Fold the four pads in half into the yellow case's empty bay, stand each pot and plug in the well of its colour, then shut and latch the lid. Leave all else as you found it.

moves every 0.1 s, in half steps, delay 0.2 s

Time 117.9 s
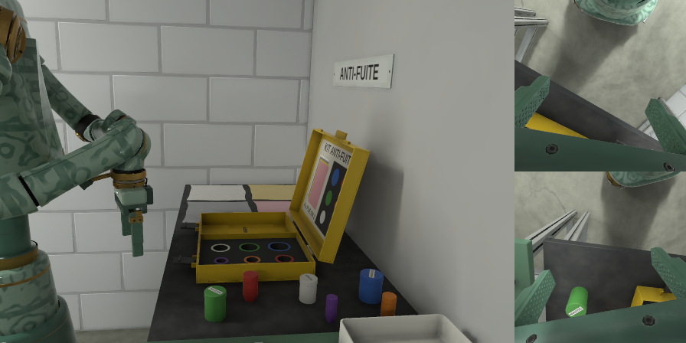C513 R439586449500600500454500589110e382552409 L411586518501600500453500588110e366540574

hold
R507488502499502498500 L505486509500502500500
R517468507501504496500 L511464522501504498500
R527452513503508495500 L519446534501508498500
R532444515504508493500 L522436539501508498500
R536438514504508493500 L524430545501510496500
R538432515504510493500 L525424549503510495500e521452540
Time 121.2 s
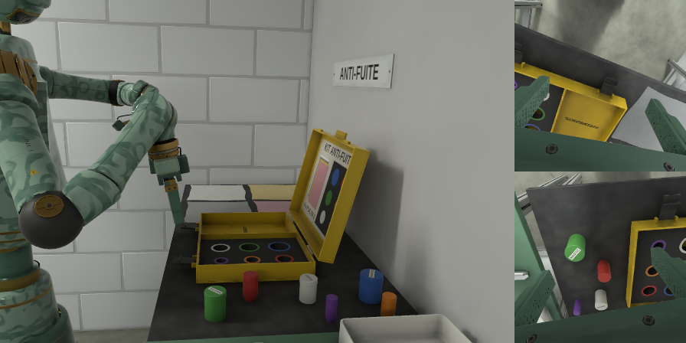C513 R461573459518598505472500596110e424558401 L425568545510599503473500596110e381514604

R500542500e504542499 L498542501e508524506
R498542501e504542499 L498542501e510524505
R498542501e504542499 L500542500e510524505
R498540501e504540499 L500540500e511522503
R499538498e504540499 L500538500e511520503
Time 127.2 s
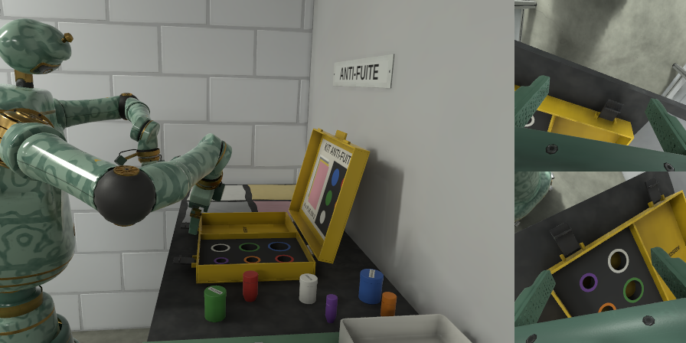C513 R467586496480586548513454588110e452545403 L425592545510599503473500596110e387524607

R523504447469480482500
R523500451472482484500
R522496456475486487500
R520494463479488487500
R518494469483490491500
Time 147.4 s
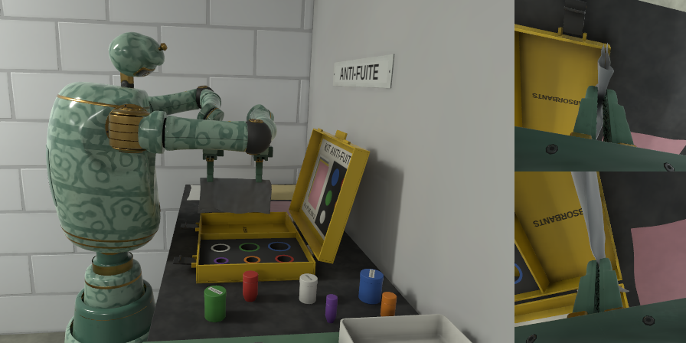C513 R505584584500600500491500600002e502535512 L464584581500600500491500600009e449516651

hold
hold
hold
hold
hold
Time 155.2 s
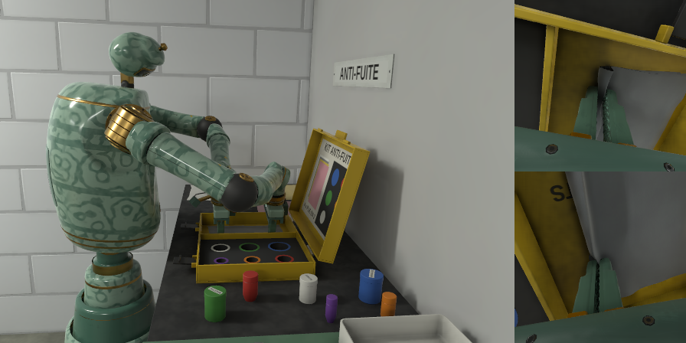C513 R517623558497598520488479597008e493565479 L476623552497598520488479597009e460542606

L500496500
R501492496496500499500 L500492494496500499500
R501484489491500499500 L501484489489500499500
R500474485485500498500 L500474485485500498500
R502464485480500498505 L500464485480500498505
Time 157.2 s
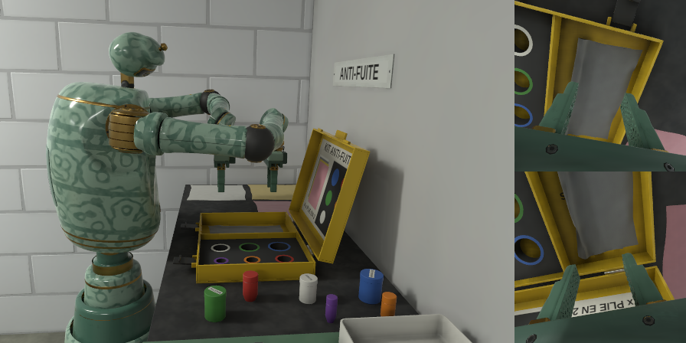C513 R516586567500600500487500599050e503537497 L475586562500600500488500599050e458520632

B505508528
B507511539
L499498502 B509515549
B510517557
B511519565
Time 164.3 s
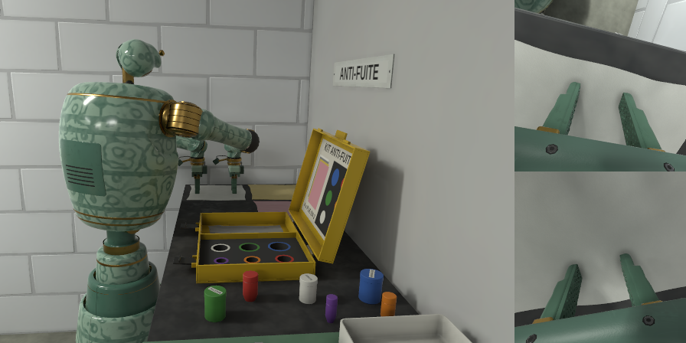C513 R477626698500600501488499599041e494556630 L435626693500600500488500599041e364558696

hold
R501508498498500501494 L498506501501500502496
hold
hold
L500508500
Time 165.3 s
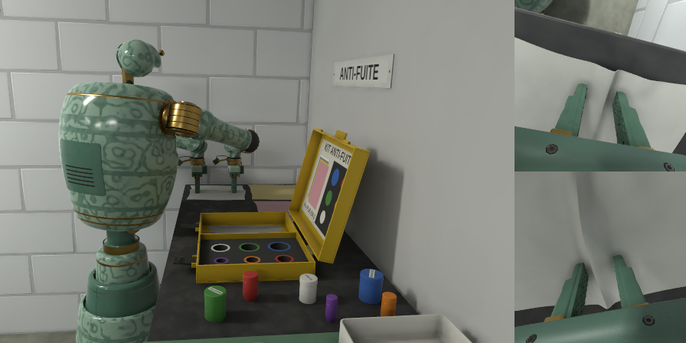C513 R477626698500600501487499599031e494556630 L435626693500600500488500599031e364558695

hold
hold
L498508501
R501506498499500498495 L498508501499500502495
hold
R501508498 L498506501500500500500
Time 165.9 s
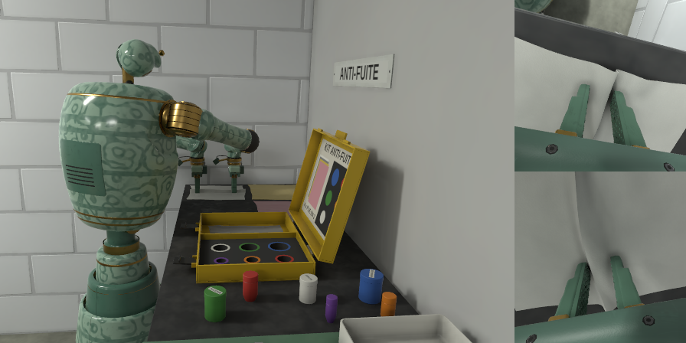C513 R477626698500600501487499599021e494556630 L435626693500600500488500599021e364558696

hold
R499508498498500501494 L498508501500500500494
hold
hold
hold
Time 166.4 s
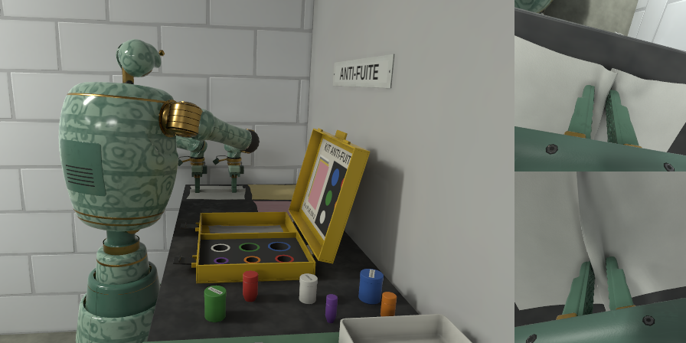C513 R477626698500600501487499599015e494556630 L435626693501600500488500599015e364558696

R501506498499500498495 L499506498501500502495
hold
R501508498 L499506498498500501500
R501508498498500501500
R501508498498500501496 L498508501500500500496
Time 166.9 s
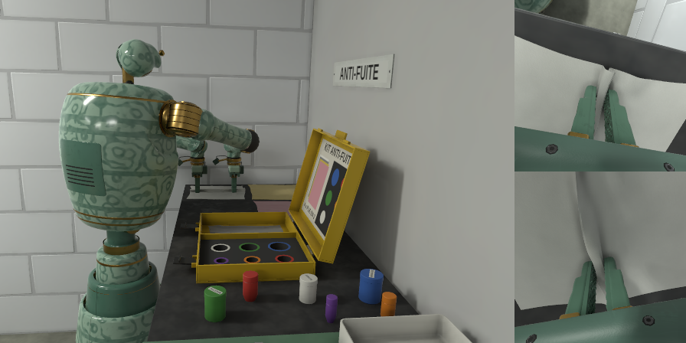C513 R477626698500600501488499599012e494556630 L435626693500600501488499599011e364558695

hold
R501506498
L498506499
R501508498500500500495 L498506499498500501495
hold
hold
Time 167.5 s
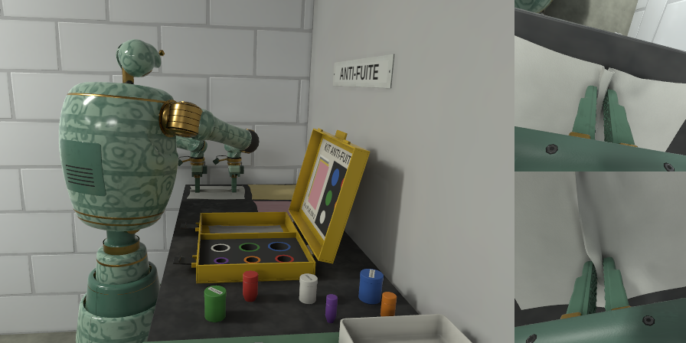C513 R477626698500600500488500599010e494556630 L435626693500600501488500599010e364558696

R501508498498500499500 L500508500
hold
hold
R501492498 L500494500
R501478498 L500478500
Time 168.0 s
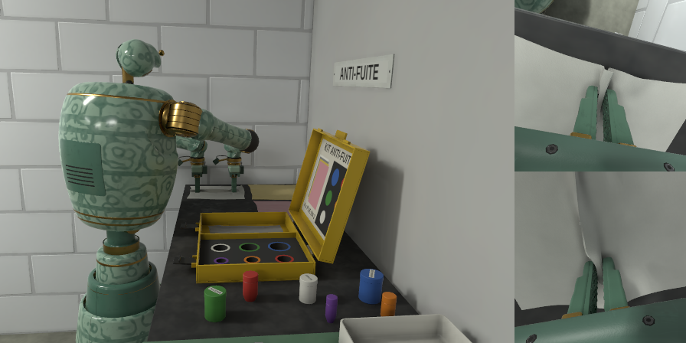C513 R477626698500600500488500599009e494556630 L435626693500600500488500599009e364558695

R499464498 L500464500502500499500
R498458499 L498458499
R498456499 L499458498
R500454500 L500454500
R500450500 L499448498499498502500
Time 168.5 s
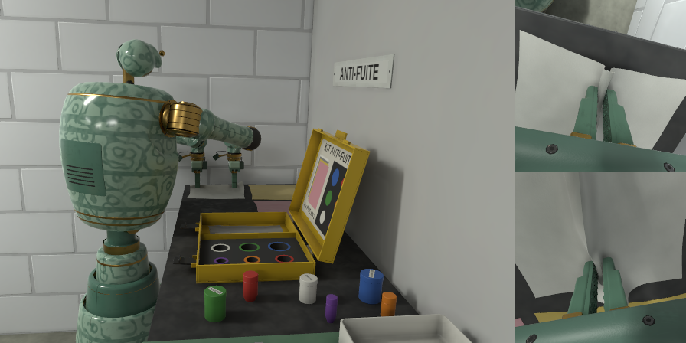C513 R477618698500600500488500599008e496551629 L435618693501600501488499599008e363553698

R499442498500498500500 L499442496
R497436497 L498436492500498500500
R496434495498496501500 L497434490500496500500
R494440495498494501500 L498440486500494500500
R494448495500494500500 L497448482500494500500
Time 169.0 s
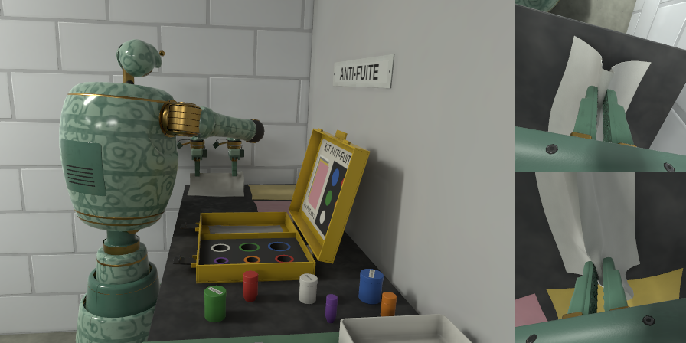C513 R477605698500600501487500599008e499545629 L435605693500600501487499599008e363544700

R492458494500490500500 L495456476501490502500
R489464493498486501500 L493462471499486502500
R486466494498482501500 L491468465498482501500
R481468493500476500500 L490470461500478500500
R477474492500474500500 L489474457500474500500
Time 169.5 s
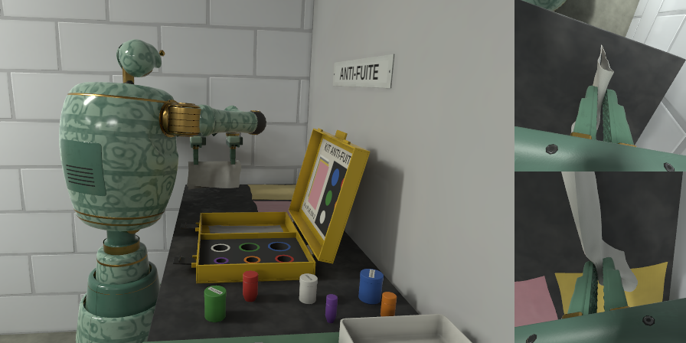C513 R475591696500600500478500598008e500537629 L434591687500600501478499598008e363534701

R476478491500474500500 L492476452498472501500
R474480491498472501500 L492480452498470501500
R474484491498470501500 L492486452500470500500
R472488490500470500500 L492488454500472500500
R472492490500470500500 L494490454498472501500
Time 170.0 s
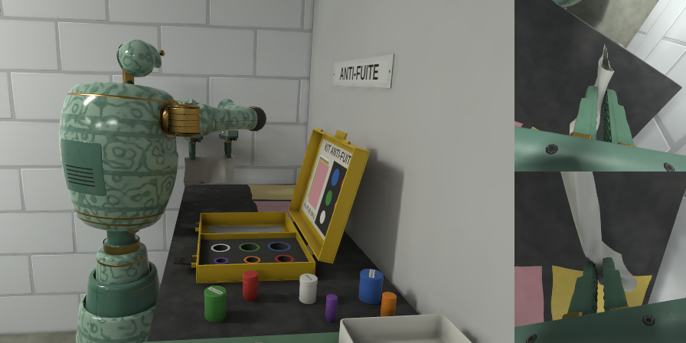C513 R468584694500600499452500588008e499534630 L432584674500600501452500588008e365523700

R470494490500472500500 L496494453498472501500e514484491
R470496490498474501500 L496496459500474500500e514488491
R481498493500484500500 L499498475500484500500
R493500496500494500500 L499498490
hold
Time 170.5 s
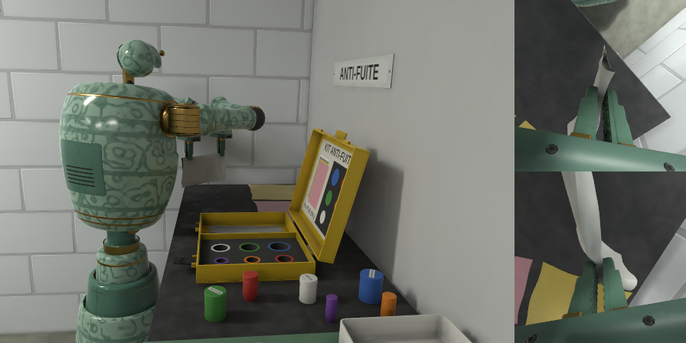C513 R462582692500600499432501574008e498534631 L431582663500600500432500574009e368519698

hold
R500498500
B499498496
B496495486
B492490473
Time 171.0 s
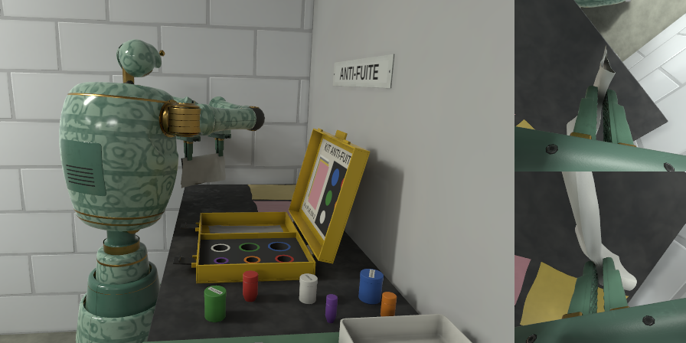C513 R461582691500600499430501572008e498534631 L431582662500600500431500572009e368518698

R503498495 B488485461
B484481450
B481478440
B478475433
B477473428
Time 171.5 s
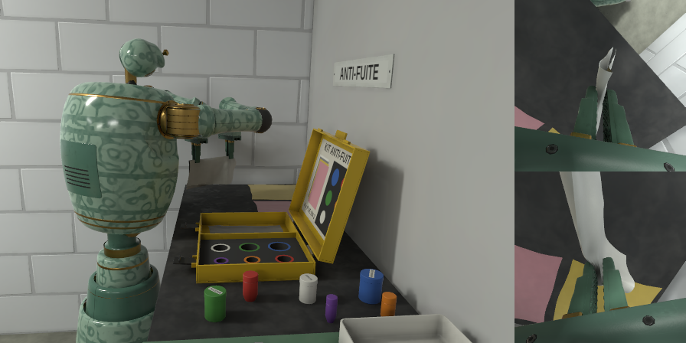C513 R476582674500600499439501580008e506534609 L443582649500600500440500580009e385518691

B476472425
B476472425
L498498501500498500500 B476473427
B478474431
B480476437
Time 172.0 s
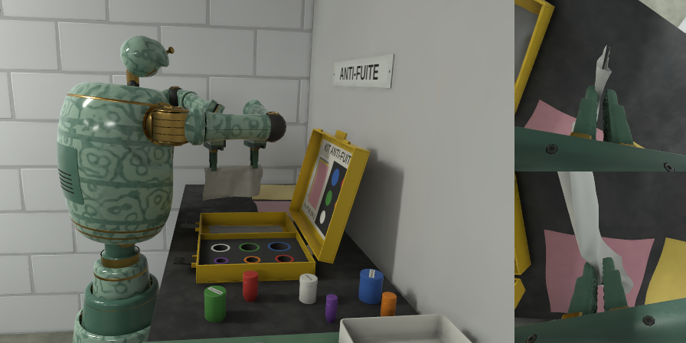C513 R505582622500600499466500594008e514534546 L465582608500600500466500594008e425518663

L498500501 B483480446
B486484456
B490488468
B494492481
hold
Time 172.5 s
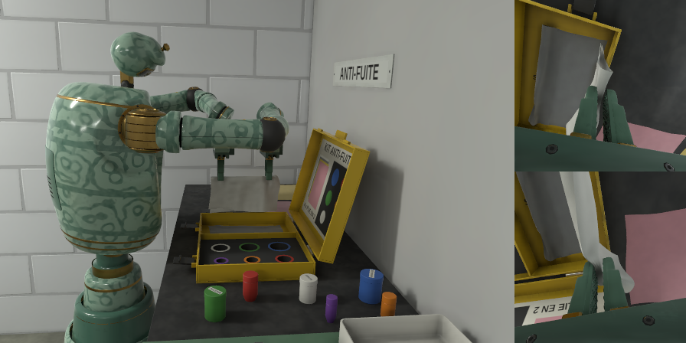C513 R514582582500600500486500599008e509534510 L473582577500600500486499599008e444518641

hold
hold
hold
hold
hold
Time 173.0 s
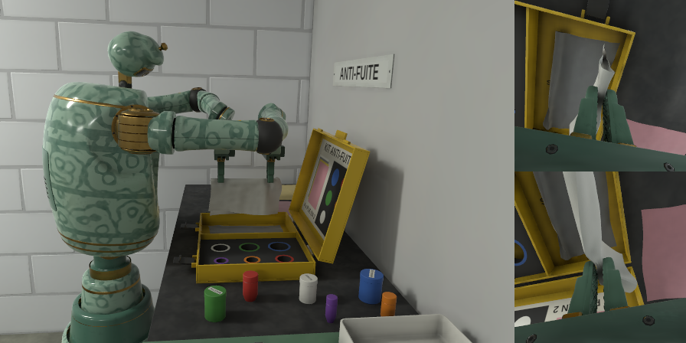C513 R515582579500600499488501599008e508534507 L473582574500600500488500599008e445518639

hold
hold
R497510509 L497510509
R495522518 L495522518
R496528520502498499500 L495526518
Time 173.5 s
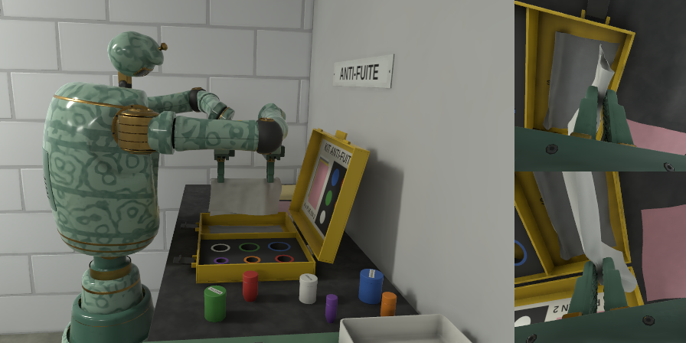C513 R515582579500600499488501599008e508534507 L473582574500600500488500599008e445518639

R496528516 L496526514
R497528509 L497528509
R498528507 L498530507
R497530505 L499532504
R498530501 L500530500
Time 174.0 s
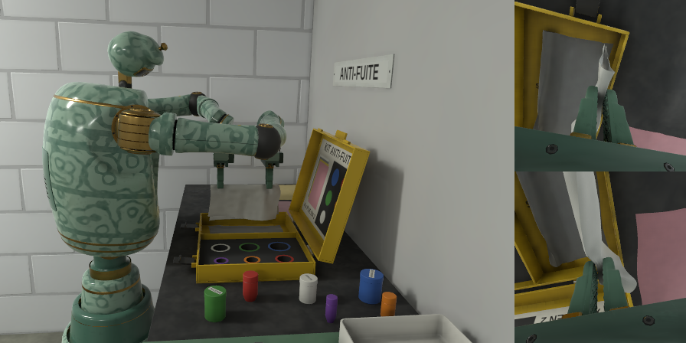C513 R514589583500600500487500599008e507539511 L473589578500600500488500599008e444523643

R500528492 L499528490
R501524483504500499500 L499526484504500499500
R501524477504500501500 L502524479
R503524474505500503500 L503524474504500501500
R501526477507500502500 L501524475506500500500
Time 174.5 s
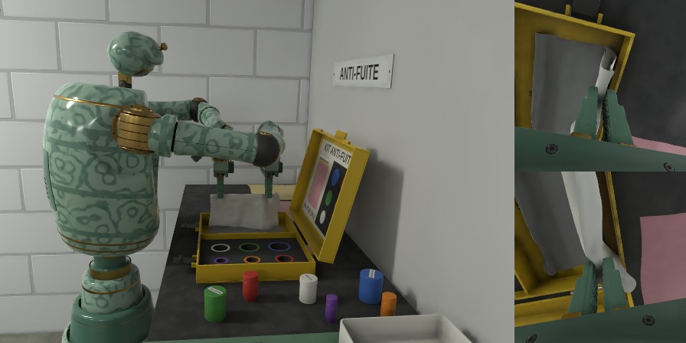C513 R514598581500600502487498599008e507545508 L473598576500600502488498599008e446529640

R501526477508500500500 L501524477508500500500
R500524473508500500500 L501524475508500500500
R502524472507500502500 L503526474509500501500
R503526474507500502500 L503526474506500500500
R503526476506500500500 L503524474506500500500e510520464
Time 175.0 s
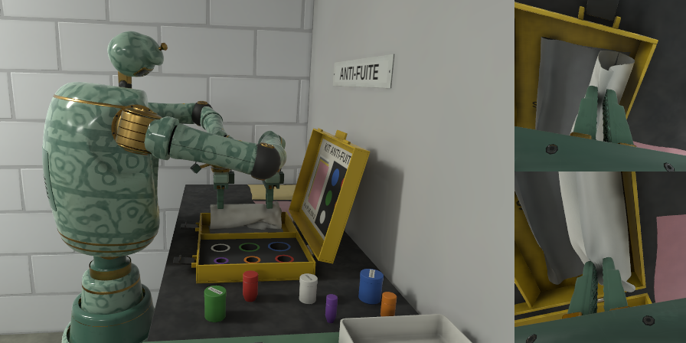C513 R515605574499600508487492599008e507551497 L474606569499600508488492599008e451532629

R501524477506500500500 L501522475506500500500
R501522475506500500500 L501522475506500500500
R501522475506500500500 L501522477506500500500
R501522477506500500500e490522467 L501522477504500501500
R502520479504500501500e489520470 L501520477504500499500
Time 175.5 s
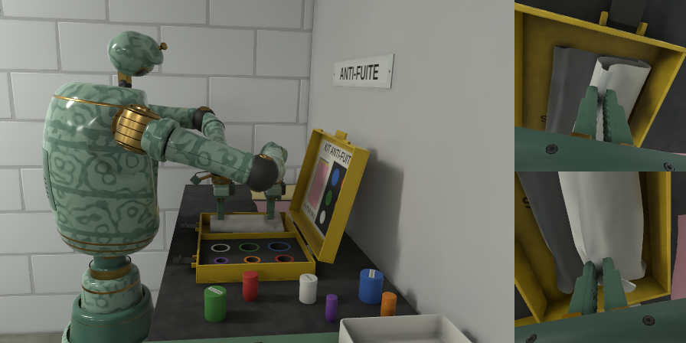C513 R516612568498599514487486598008e505555490 L474612563498599514488486598008e453535620

R502518479504500501500 L502516479504500499500
R502516479504500501500 L502516479504500499500
R502516479 L500518479
R500516481502500501500 L501516483502500499500
R499516484 L501514483502500501500
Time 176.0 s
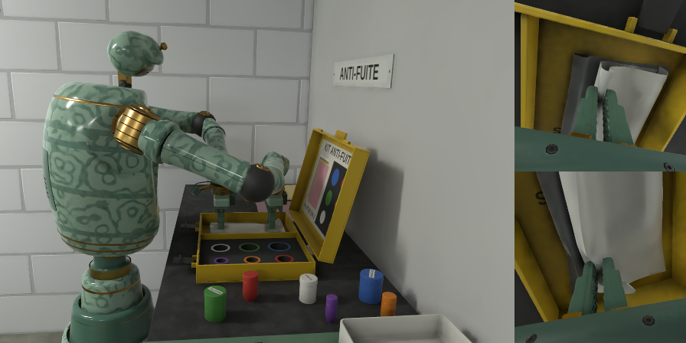C513 R517618561498598519488481597008e503560481 L475618556498598519488481597008e454540610

R499516484502500499500 L501514483
R502514485 L500514485502500499500
R501508489 L499508490
hold
hold
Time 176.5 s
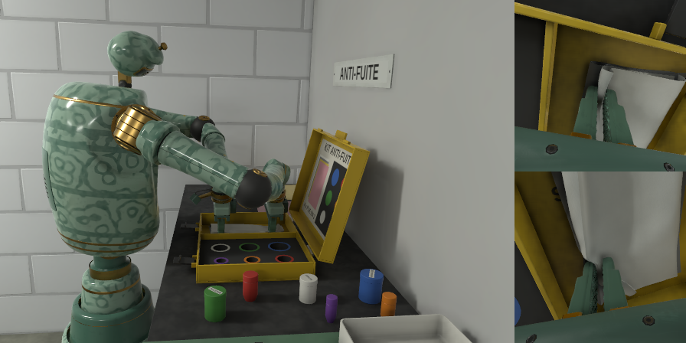C513 R517622557498598520488480597008e501562476 L476622552497598521488479597008e454543604

hold
R500498500500500500516 L500498500500500500516
R500496500 L500496500
hold
L500498500498500501500
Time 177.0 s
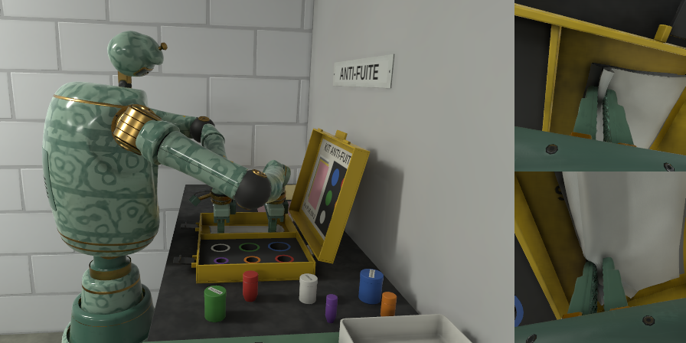C513 R517622557498598520488480597025e501561476 L476622552497598521488479597024e454543604

R500492494496500499500 L500494494494500500500
R500484487489500499500 L500486487489500497500
R501474483483500499500 L502474485482500497500
R501464483478500496505 L501464483479500498504
R500456494480500498500 L500456494480500498500
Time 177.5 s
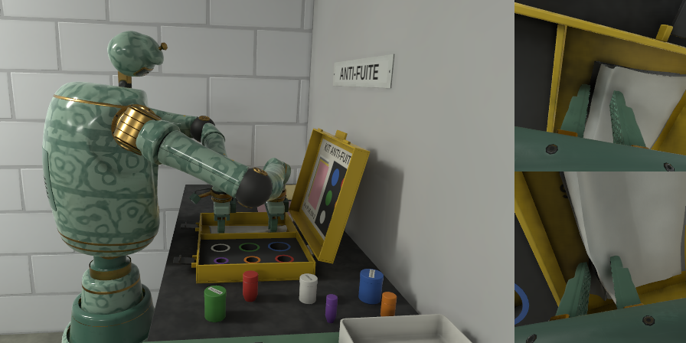C513 R518620556498599517488483598024e502560477 L476620550498599516487484598024e454542606

R499450504485500498507 L497450505487500498505
R500442513489500499500 L497444511491500499500
R497438518494500500506 L497440518494500500506
R497434526 L496436526
R495434533498500501506 L496434535501500502506
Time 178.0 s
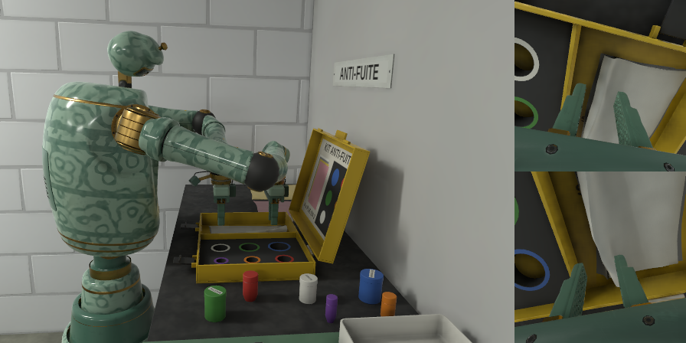C513 R518606555500600501488499599039e507549484 L476606550501600500487500599040e453534618

R495436539 L495438539e490462541
R495444544500500500505 L495444544501500502504
R495452544 L495452544
R495460539 L495462539500500500500
R496478522 L496478522
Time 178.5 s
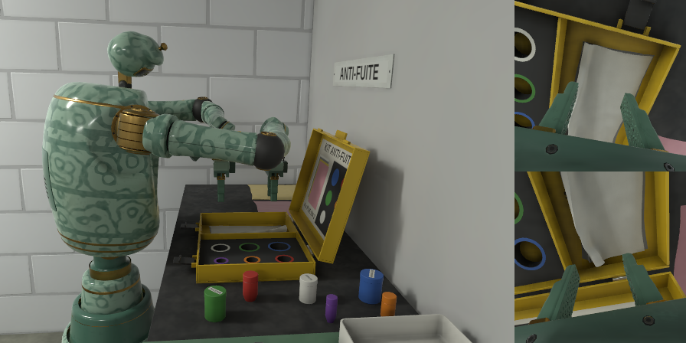C513 R516590565500600500488500599050e509538495 L475589560500600500488500599050e450524629

R498492507 L498492507
hold
hold
hold
hold
